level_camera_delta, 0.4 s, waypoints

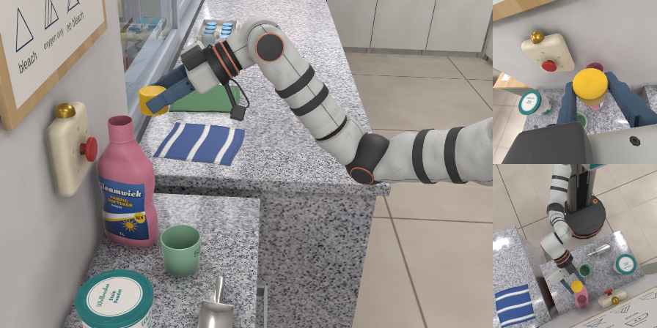R -144 372 812, -84 51 -18, -20 1 98, 48. Camera 684, 1 51 86, 100 -3 0

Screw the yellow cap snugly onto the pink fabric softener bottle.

R452486514500487501490
